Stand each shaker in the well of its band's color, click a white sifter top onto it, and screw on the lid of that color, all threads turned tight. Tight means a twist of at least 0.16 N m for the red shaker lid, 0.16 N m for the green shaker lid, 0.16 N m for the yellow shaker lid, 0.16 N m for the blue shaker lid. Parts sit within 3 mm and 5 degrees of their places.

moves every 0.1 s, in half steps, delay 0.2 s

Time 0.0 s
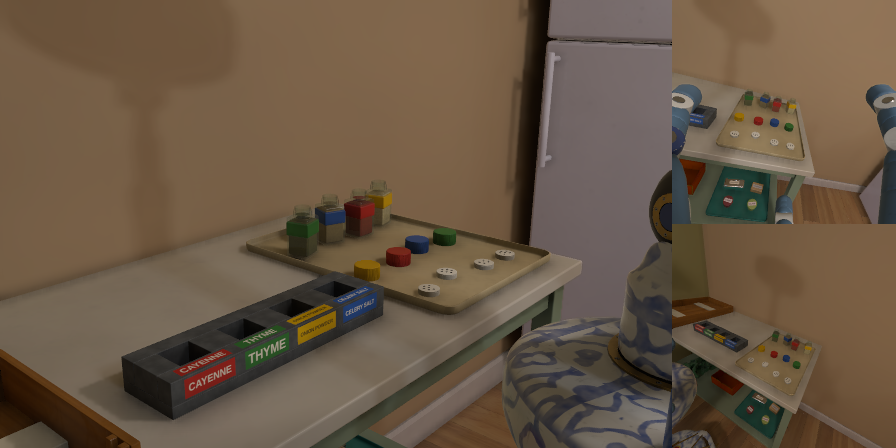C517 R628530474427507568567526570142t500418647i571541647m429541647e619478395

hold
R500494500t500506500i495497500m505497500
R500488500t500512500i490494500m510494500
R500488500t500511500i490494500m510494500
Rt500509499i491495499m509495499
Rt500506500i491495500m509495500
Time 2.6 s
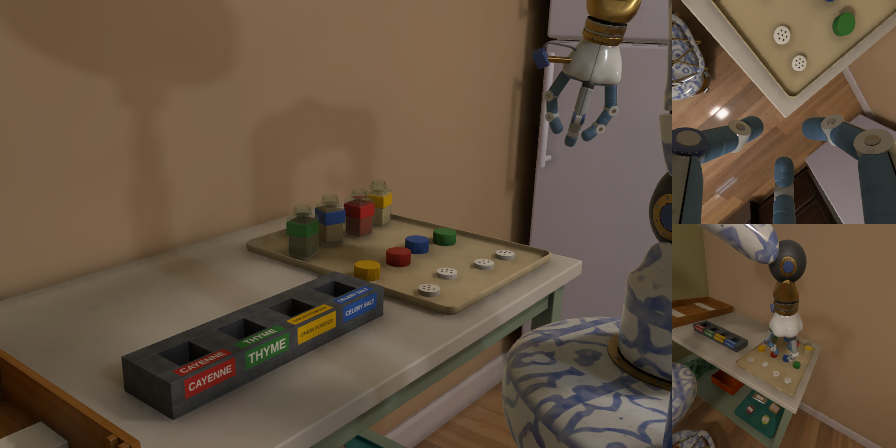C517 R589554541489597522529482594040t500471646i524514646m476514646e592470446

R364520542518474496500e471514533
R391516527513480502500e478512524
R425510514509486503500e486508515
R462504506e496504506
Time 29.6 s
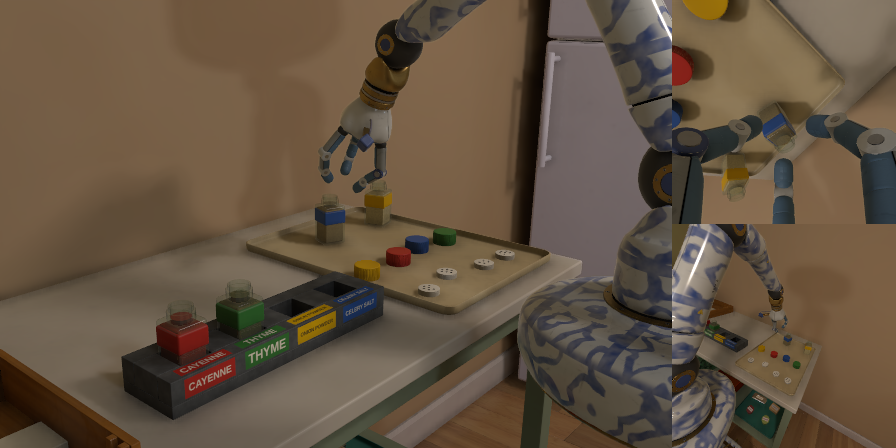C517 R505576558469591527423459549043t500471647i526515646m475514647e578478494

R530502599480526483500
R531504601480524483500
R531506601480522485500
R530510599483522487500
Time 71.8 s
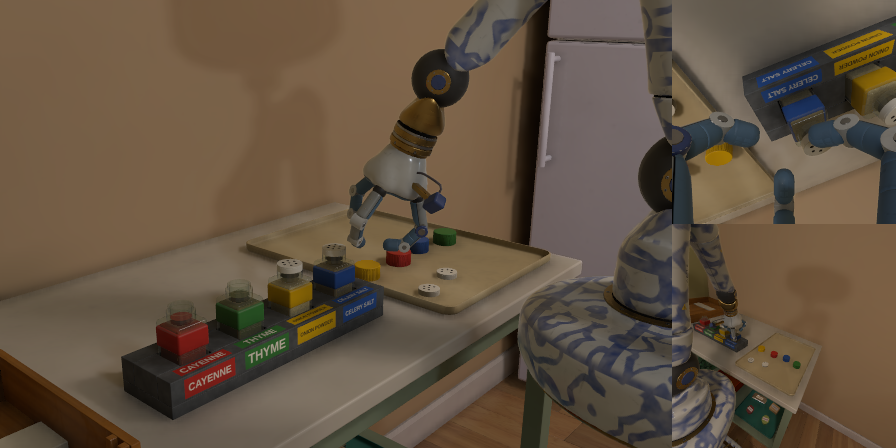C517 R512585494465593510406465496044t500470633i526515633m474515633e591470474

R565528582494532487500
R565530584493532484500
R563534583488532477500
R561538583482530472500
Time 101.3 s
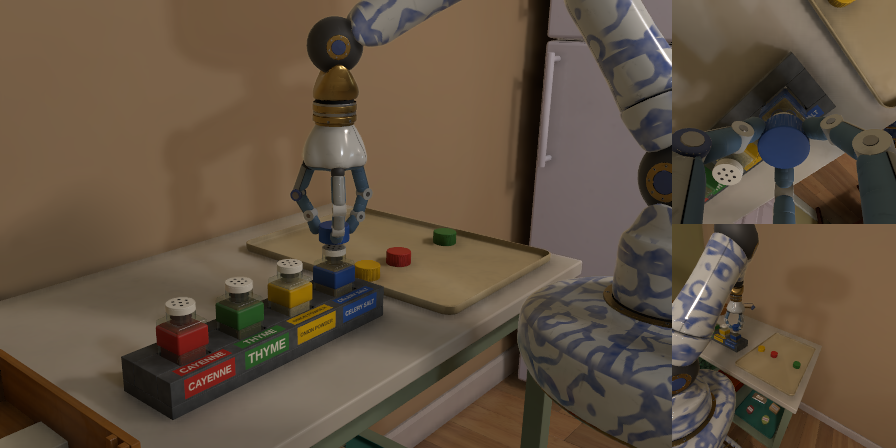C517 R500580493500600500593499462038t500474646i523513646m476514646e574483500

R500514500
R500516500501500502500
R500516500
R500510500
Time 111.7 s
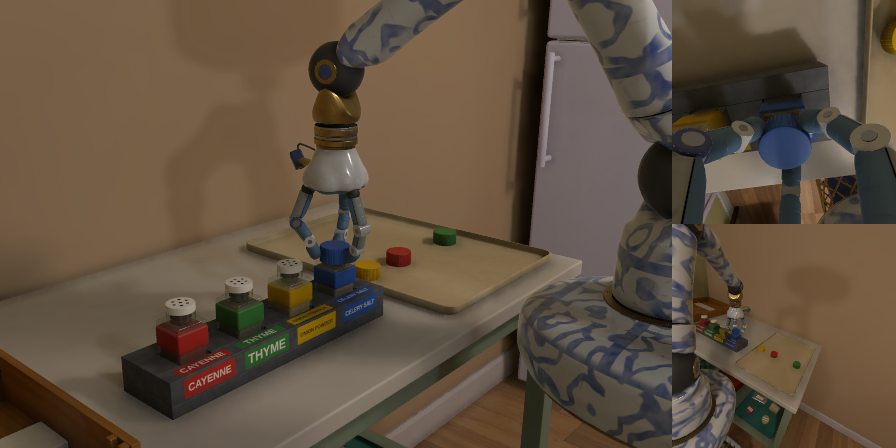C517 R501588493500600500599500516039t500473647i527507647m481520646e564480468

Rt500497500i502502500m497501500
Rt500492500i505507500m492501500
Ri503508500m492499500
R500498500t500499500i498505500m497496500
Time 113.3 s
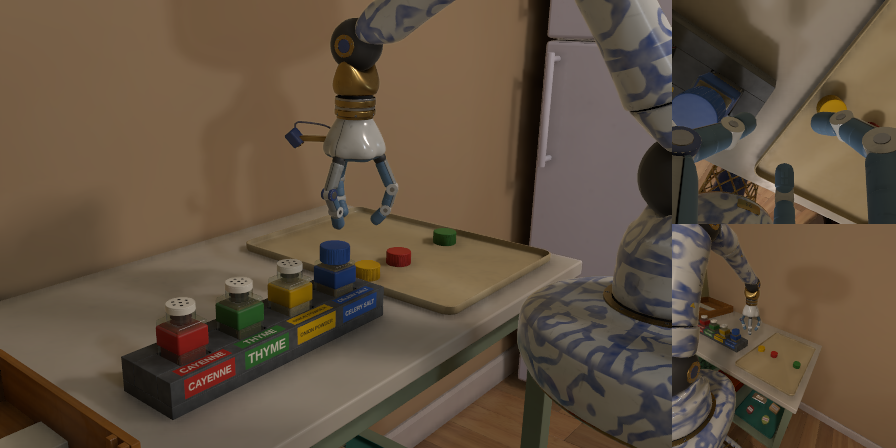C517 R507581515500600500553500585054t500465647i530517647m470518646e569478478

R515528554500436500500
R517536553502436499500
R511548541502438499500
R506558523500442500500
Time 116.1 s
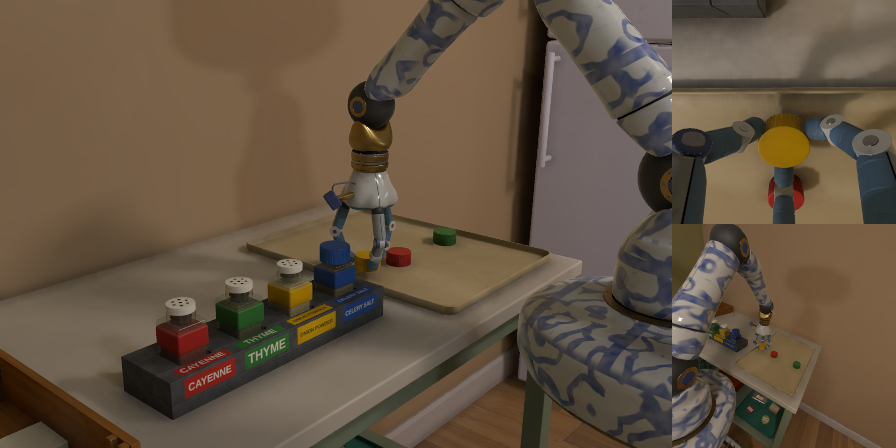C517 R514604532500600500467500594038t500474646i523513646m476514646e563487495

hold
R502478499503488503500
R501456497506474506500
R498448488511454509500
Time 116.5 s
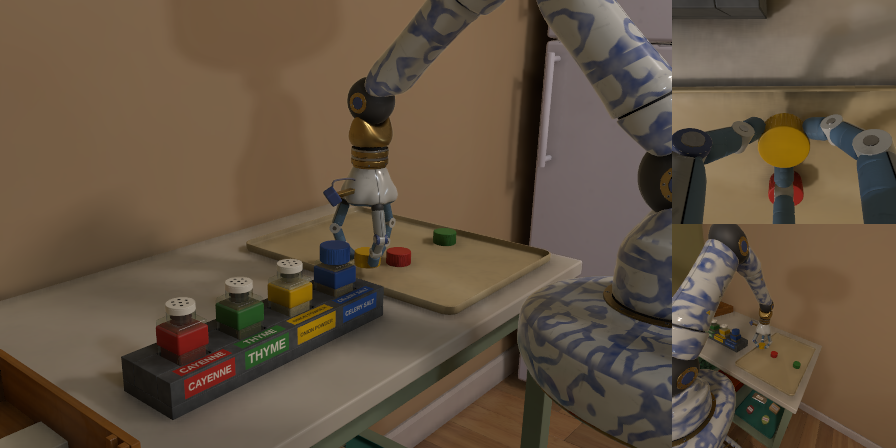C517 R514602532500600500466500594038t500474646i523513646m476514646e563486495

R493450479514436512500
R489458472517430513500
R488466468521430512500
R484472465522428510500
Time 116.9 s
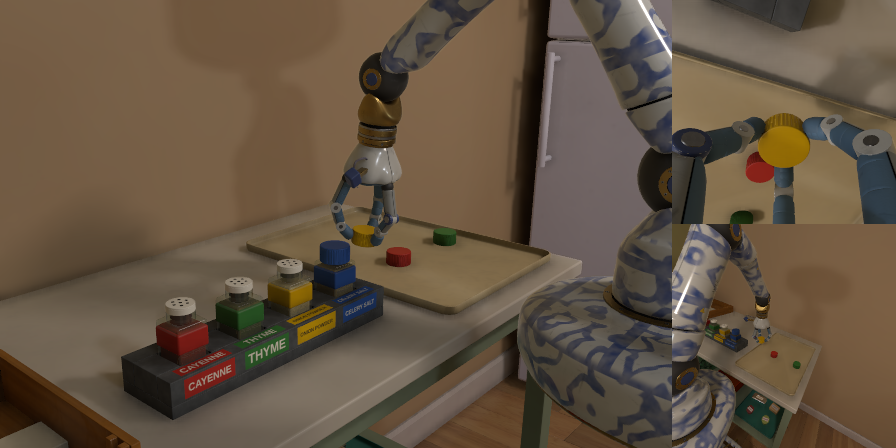C517 R512591529489599507434488574038t500474646i523513646m476514646e572480490

R484474463521428508500
R484476465520428504500
R484478465519428500500
R483480468519430494500
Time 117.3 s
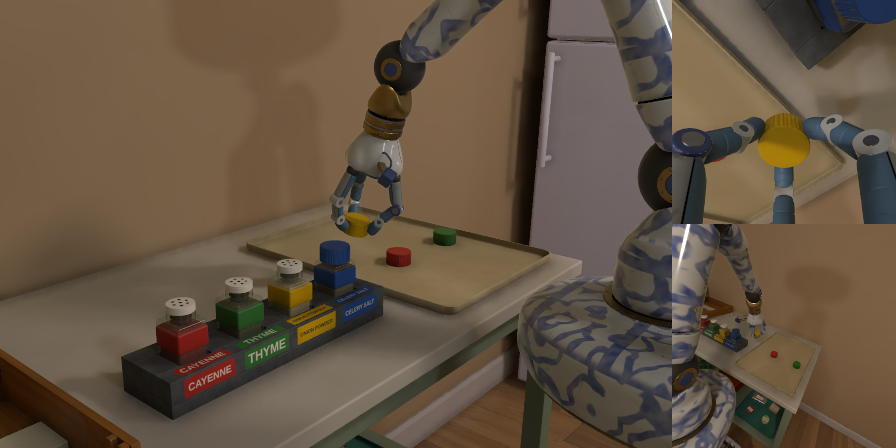C517 R509586522478597513409475532038t500474646i523513646m476514646e580475485

R483482468518428492500
R482482466518428492500
R485484467518428492500i490495496
R485484467518428490500
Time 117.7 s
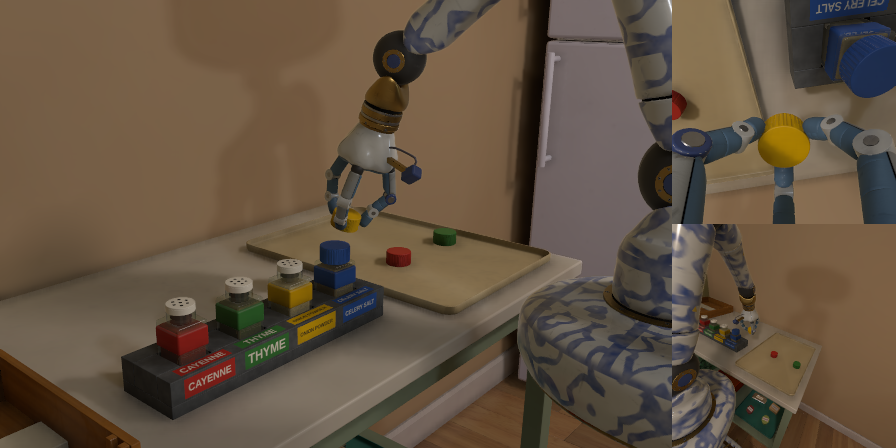C517 R505582515473595513406476476038t500474646i523513646m476514646e584473483

R483486468518430492500
R482486466518428492500
R484486465518428492500
R482488466519428494500
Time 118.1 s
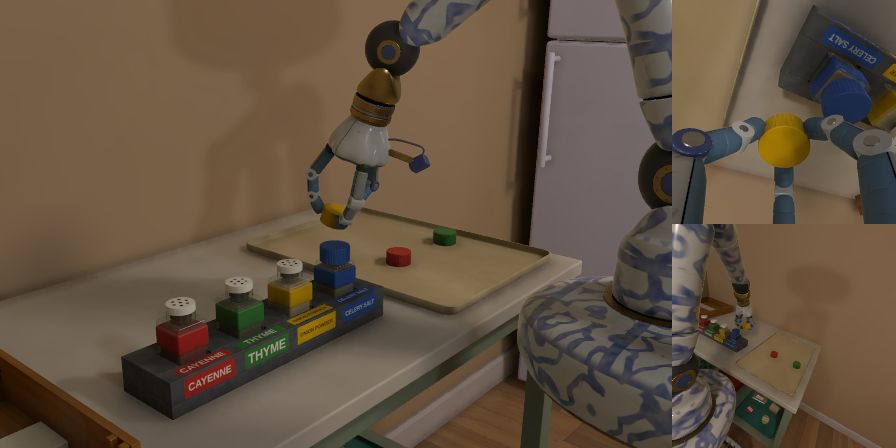C517 R501578507472595511436490423038t500474646i523514646m476514646e585473482

R482488466519428494500
R482488464518428492500
R482490464518428490500
R482490464517428486500
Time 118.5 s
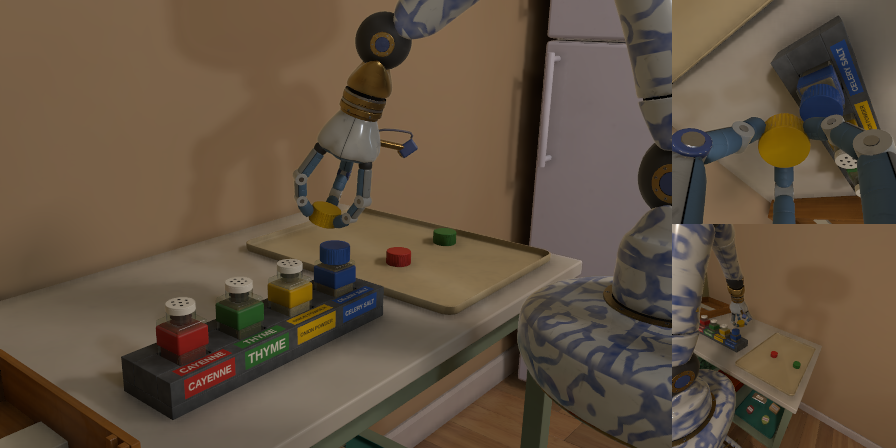C517 R497575499471595509486505401038t500474646i523514646m476514646e585473483

R482492464513430483500
R479494463511430482500
R479494461510428478500
R478496459507428477500
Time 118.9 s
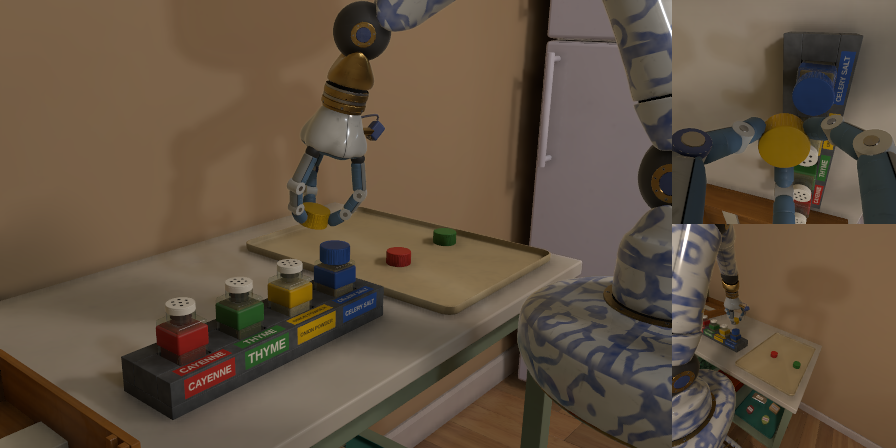C517 R494573492476597506534514407038t500474646i523514646m476514646e581474485

R476500457505430477500
R475508456503430478500
R476518457502432480500
R484528470501448489500
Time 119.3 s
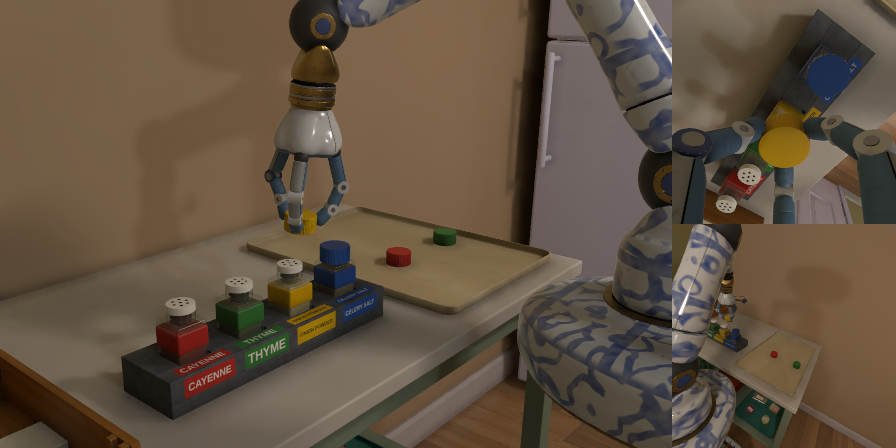C517 R488572482493600501583507445038t500474646i523514646m476514646e571480490

R493534484501466496500
R498522494500484500500
hold
R501500502500500500500
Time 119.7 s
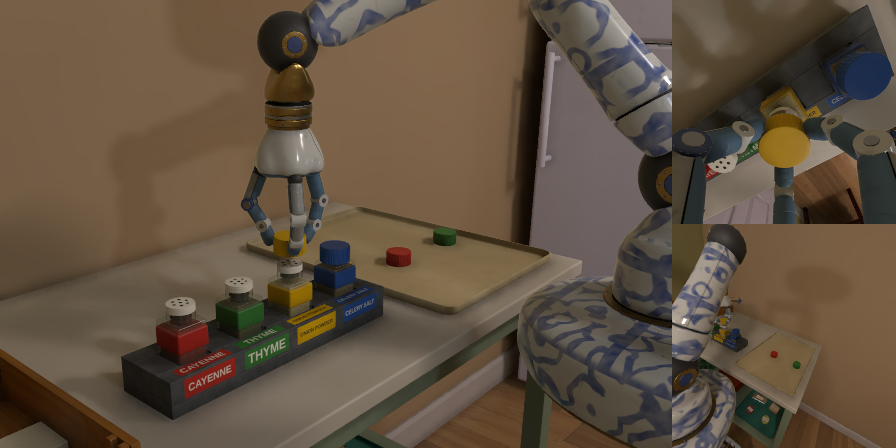C517 R486578476500600501597500476038t500474646i523514646m476514646e561487493

hold
hold
R500502500
R502508499498500501500
R502514499
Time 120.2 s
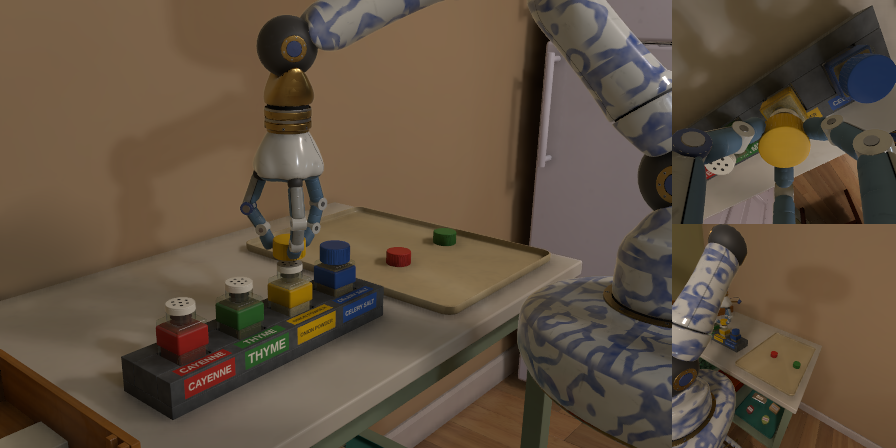C517 R486579476500600500598500478038t500474646i523514646m476514646e560488494

R500516500
R500514500
R500514500
R500516500
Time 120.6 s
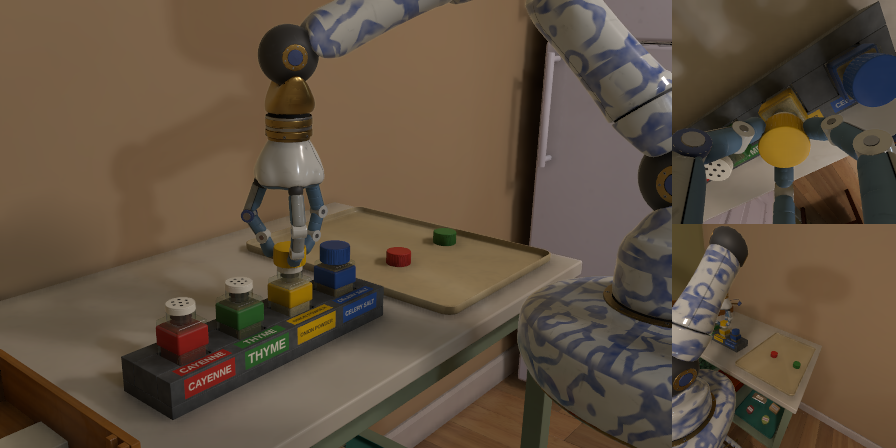C517 R486582476500600500597500478038t500474646i523514646m476514646e560489494

R500516500
R500510500
hold
hold
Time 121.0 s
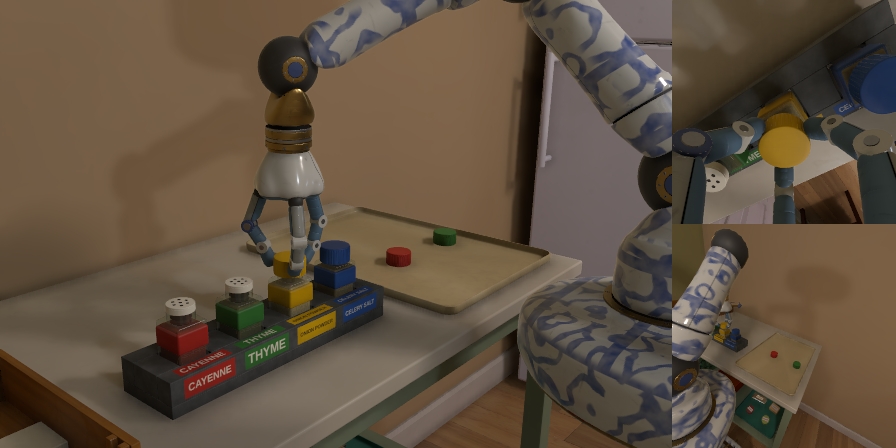C517 R486585476500600500598500478038t500474646i523514646m476514646e559490495

R500504500500506500500
R500506500500514500500
R500506500500524500500
R500506500500538500500
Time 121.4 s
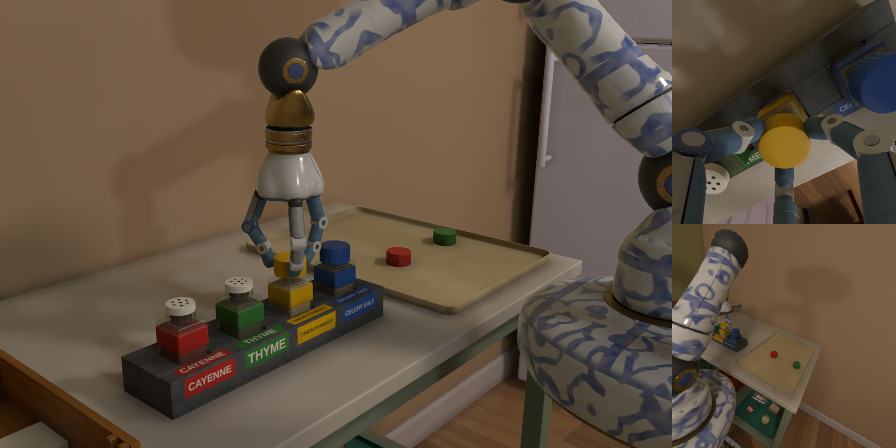C517 R486585476500600500597500475038t500474646i523513646m477514646e558490495

R500506500500566500500
R500506500501592502500
R501506497499604503500
R501506497499606503500
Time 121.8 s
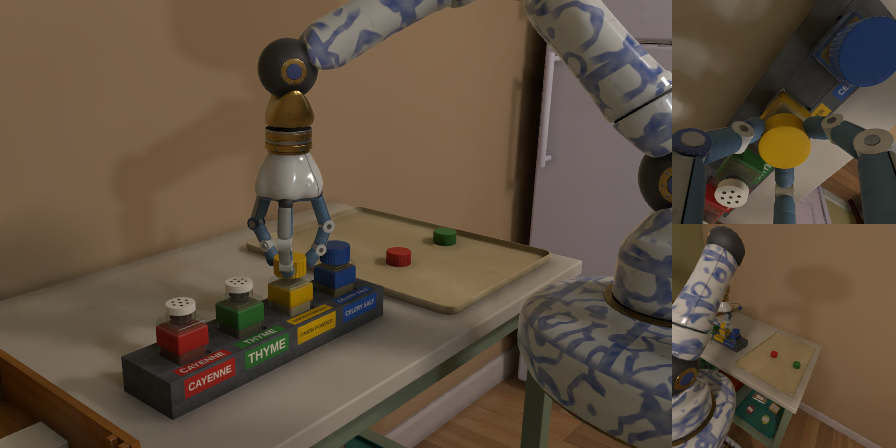C517 R486586476500600500585500447038t500474646i523513646m477514646e558489492

R500506500498606501500
R499504498498606501500
R501504497498608501500
R501504497498606501500i488497497
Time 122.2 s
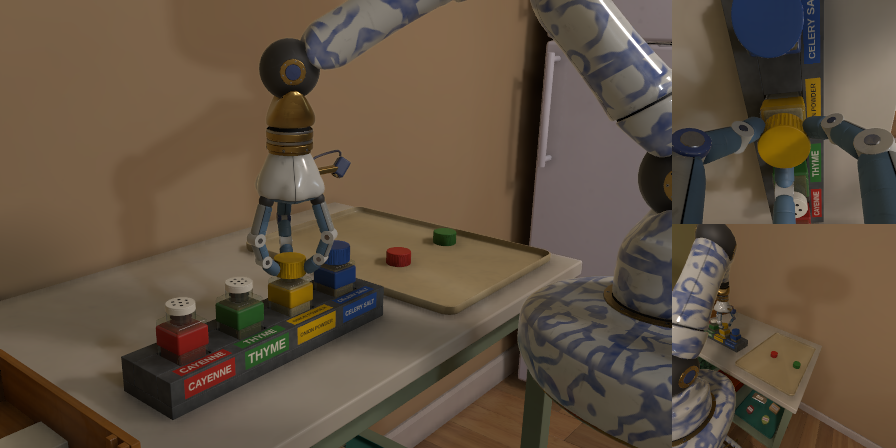C517 R486586476500600500513500401038t500473646i524513646m477514646e559487487

R499504498498606501500
R499504498498606501500
R499504496500606500500
R499504496500606500500
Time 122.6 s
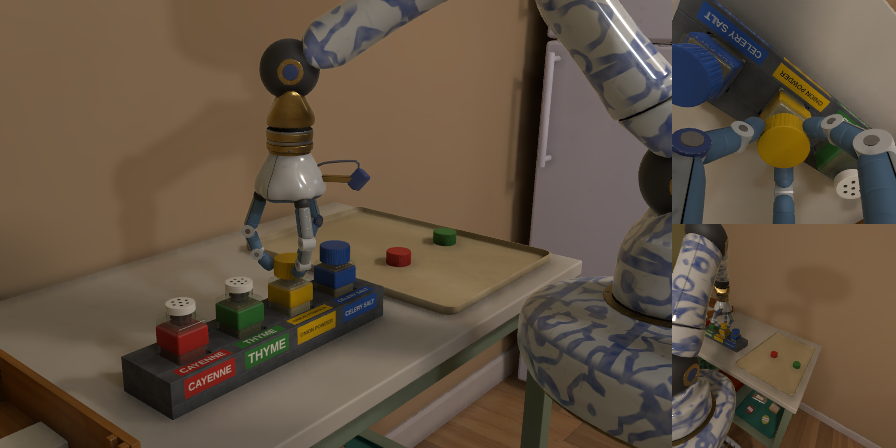C517 R486586476500600499438499422038t500473646i523513646m476513646e558485481

R499504496499608503500
R499504498499608503500i491496497m512495495
R499504498498606501500
R499504496498606501500
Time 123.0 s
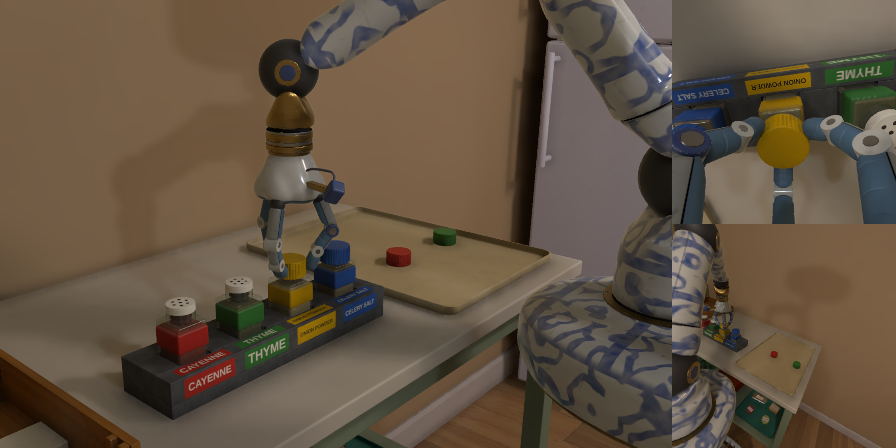C517 R486586476500600500402500480038t500473646i522514646m476513646e558485476

R499504496499606503500
R499504496499608503500
R499504498498608501500
R499504498498608501500
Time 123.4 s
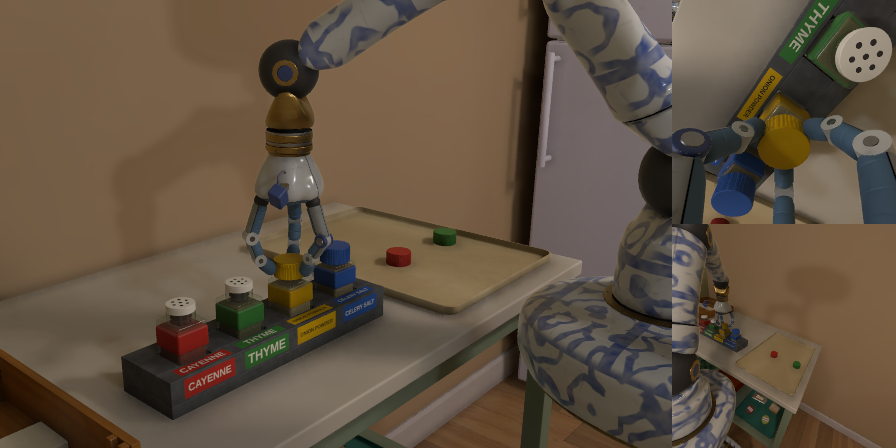C517 R486586476500600500423500564038t500474646i522514646m476514646e558485471

R499504498498606501500t500507498i490494496
R499504498498606501500
R499504498498606501500
R501504497498606501500
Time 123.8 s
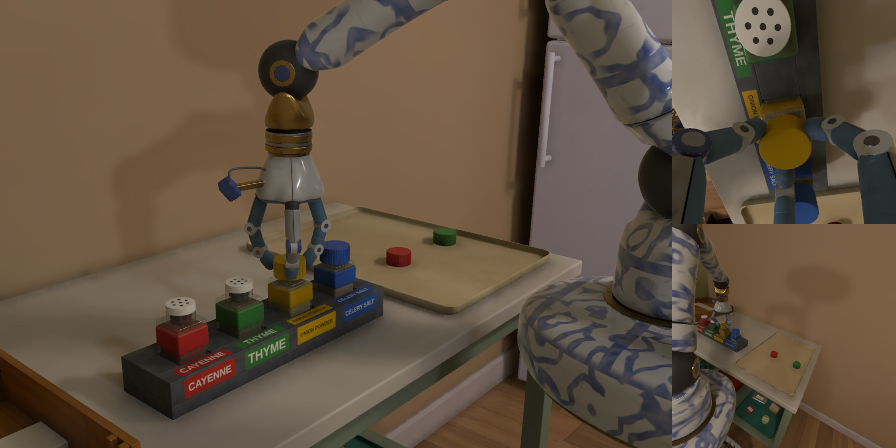C517 R486587476500600500483500599038t500475646i523514646m476515646e557485466

R501504497498606501500
R501504496500608500500
R499504496500608500500
R499504496498604501500t500505498i491496497m508494497
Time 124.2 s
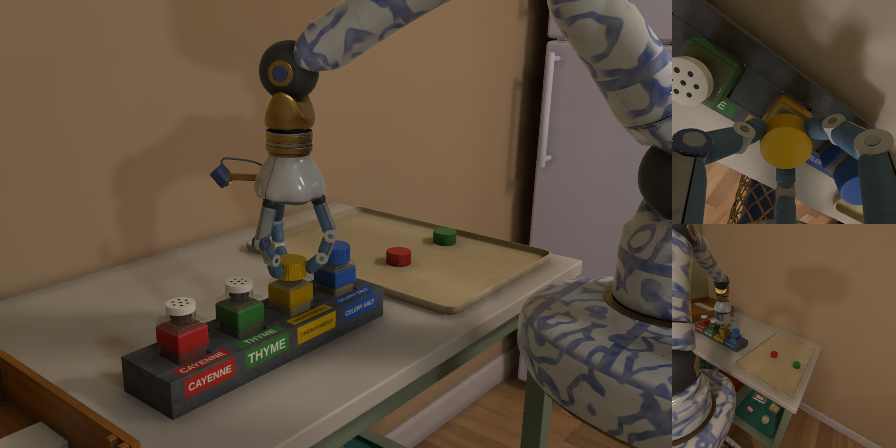C517 R486587476500600500566500575038t500475646i524514646m477515645e557485462

R501504497498584501500t500502499i496499499m502498499
R501504497498562501500t500499500i499500500m499500500
R501504496500532500500t500499500i500501500m498501500
R501504497500512500500t500498500i501501500m498501500
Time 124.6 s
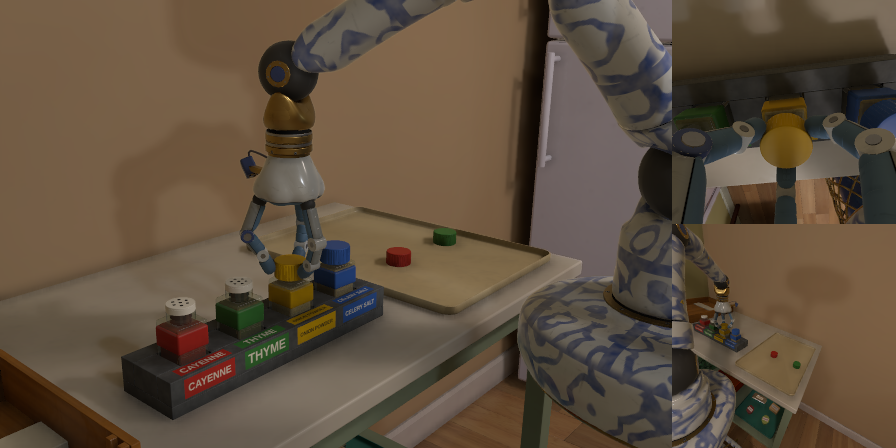C517 R486587476500600500599500516039t500474646i525514647m477516645e556487457

R501502497t500497500i501502500m497501500
Rt500493500i503503500m494502500
Ri503503500m495501501
Ri503503500
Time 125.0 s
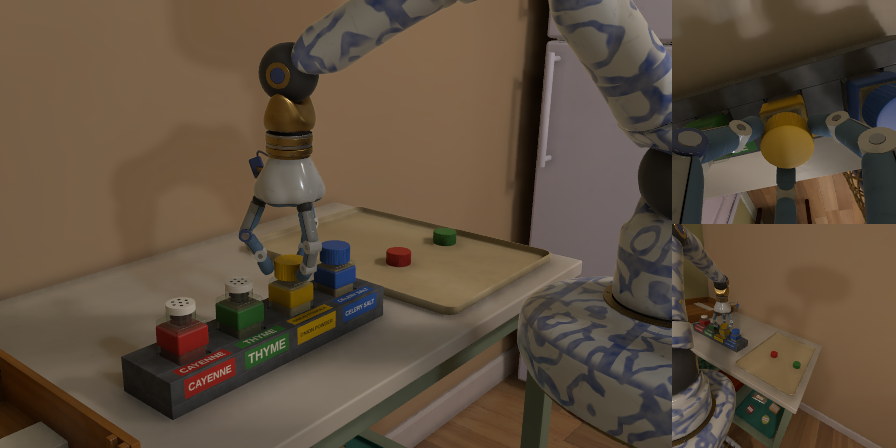C517 R486587476500600500600500506045t500471646i528515647m475517645e556487455

R500500500500486500500t500498501i501501500
R501500502500464500500
R501498502502438499500t500499500
R501498502502414499500
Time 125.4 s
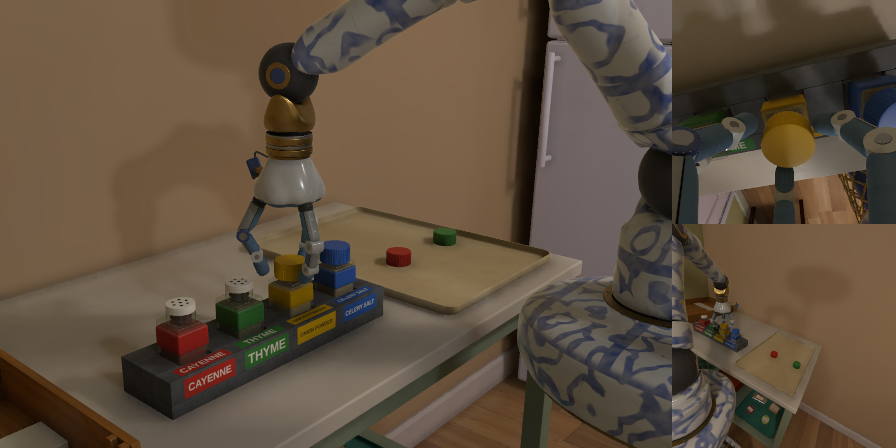C517 R486587475500600500599500511054t500466646i531518647m470518646e556487456

R501498502502400499500
R501498504499396498500
R501498504499394498500
R501500504502394499500
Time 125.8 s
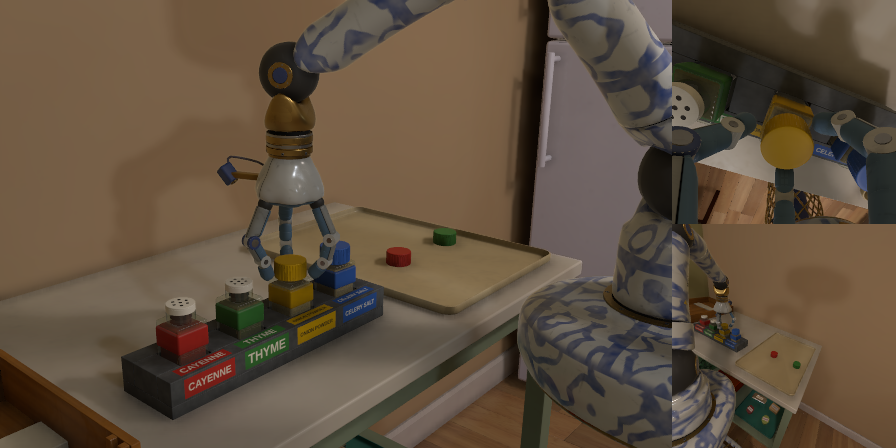C517 R486587476500600500569500572055t500465646i531518647m470518646e557486460

R501500502502396499500
R501498502502396499500
R501498502500394500500
R500500500499396498500
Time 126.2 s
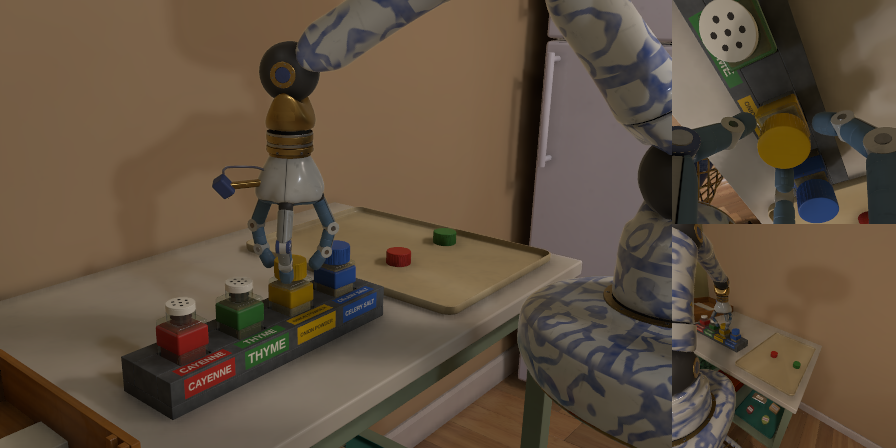C517 R486587476500600500497500600055t500465646i531518647m470518646e557485465

R500500500501396497500
R500500500502396499500
R501500502500396500500
R501500502501396497500
